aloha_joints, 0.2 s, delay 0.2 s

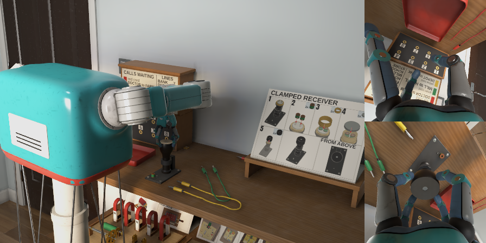R joints 84 20 -84 71 -90 77 156, 489 -25 144, -1 1 -100, 0 100 1, 60, tips 0 -38 122, 37 0 122, 0 36 122, -36 0 122. L joints 42 62 -49 130 -146 80 -127, 473 256 204, 66 -3 -75, -71 31 -64, 36, tips 0 25 123, 95 0 110, 0 -25 123, -95 0 110. Torso joints 578. Base. Camera -809 -1093 800, 76 57 -32, 61 -79 1
[0.727, 1.076, -0.850, 2.270, -2.557, 1.393, -2.222, 0.29, 0.000, 0.025, 0.123, 0.095, 0.000, 0.110, 0.000, -0.025, 0.123, -0.095, 0.000, 0.110, 1.469, 0.353, -1.469, 1.232, -1.568, 1.341, 2.725, 0.48, 0.000, -0.038, 0.122, 0.037, 0.000, 0.122, 0.000, 0.036, 0.122, -0.036, 0.000, 0.122, 0.578, 0.000, 0.000, 0.000]

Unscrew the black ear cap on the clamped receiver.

[0.727, 1.075, -0.850, 2.269, -2.557, 1.393, -2.222, 0.29, 0.000, 0.025, 0.123, 0.097, 0.000, 0.108, 0.000, -0.025, 0.123, -0.097, 0.000, 0.108, 1.458, 0.348, -1.476, 1.225, -1.575, 1.332, 2.724, 0.33, 0.000, -0.036, 0.123, 0.034, 0.000, 0.123, 0.000, 0.035, 0.123, -0.034, 0.000, 0.123, 0.578, 0.000, 0.000, 0.000]
